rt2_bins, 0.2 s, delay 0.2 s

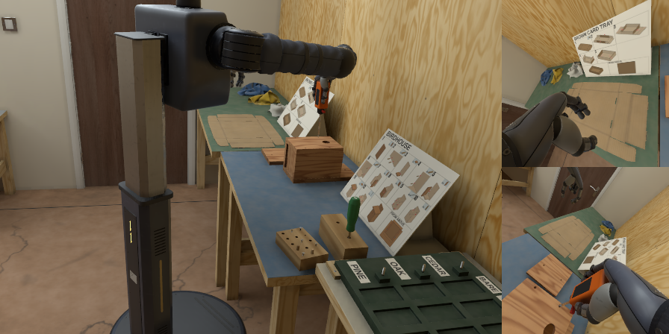R 667 -16 310, 0 1 -100, 39 92 1, 36, tips 13 21 124, 21 71 125, 4 73 125, -13 73 121, -28 68 109. L 597 433 288, -6 0 -100, -96 -27 6, 40, tips 15 -19 124, 24 -74 125, 7 -75 126, -10 -40 66, -22 -39 59. Base. Camera -699 -1107 723, 63 68 -39, 75 -66 6

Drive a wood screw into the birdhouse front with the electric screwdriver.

0 128 128 127 128 128 128 200 128 128 128 128 128 128 128 128 128 128 128 128 128 128 128 128 128 128 128 128 128 150 128 128 128 128 128 128 128 128 128 128 128 128 128 128 128 128 128 128
